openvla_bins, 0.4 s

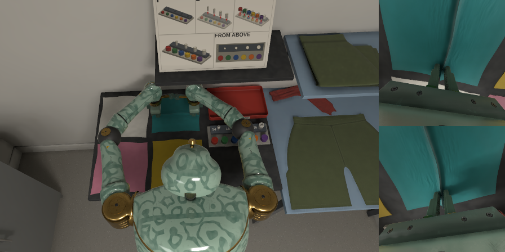R 22 -70 1371, 0 46 89, -5 -89 46, 11. L -167 -65 1367, 0 46 89, 6 89 -46, 13. Base. Camera 1197, 0 -46 -89

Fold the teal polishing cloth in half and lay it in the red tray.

128 128 128 129 128 128 15 129 128 128 128 128 128 17 128 128 128
